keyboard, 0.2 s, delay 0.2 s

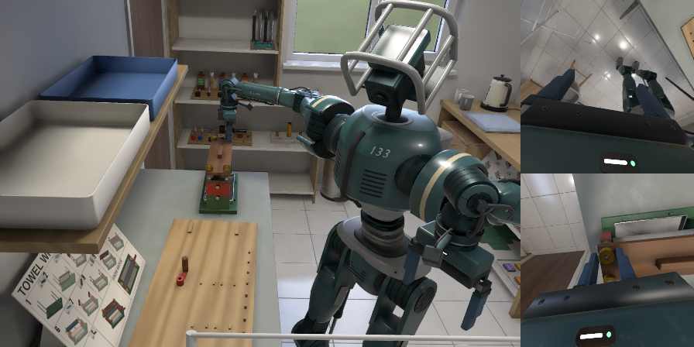R -97 690 1619, 0 100 0, 15 0 -99, 32. L 322 517 554, 0 100 0, -53 0 85, 110. Base. Camera 887, 2 47 88, 100 -4 0

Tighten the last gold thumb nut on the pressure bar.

R> w1 q23
